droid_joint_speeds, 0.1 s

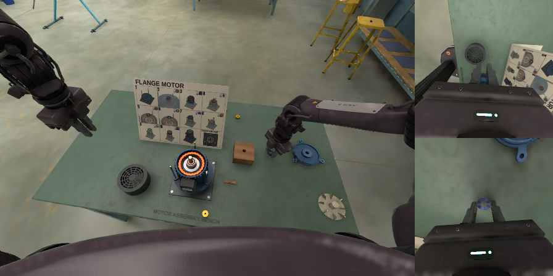R joints 87 46 -123 82 -55 3 15, 500 -314 810, 0 0 -100, -93 -37 0, 32. L joints 138 63 -134 108 -84 19 27, 443 347 1082, 0 0 -100, 98 -20 0, 12. Torso joints 780. Base. Camera 129 -2 1479, 57 -2 -82, -3 -100 0

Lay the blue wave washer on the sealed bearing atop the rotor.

[0.35, 0.13, 0.21, 0.55, -0.47, -0.06, 0.33, 0.76, -0.01, -0.01, 0.00, -0.01, 0.00, 0.00, 0.00, 0.89, 0.000, 0.000, 0.000, 0.00]
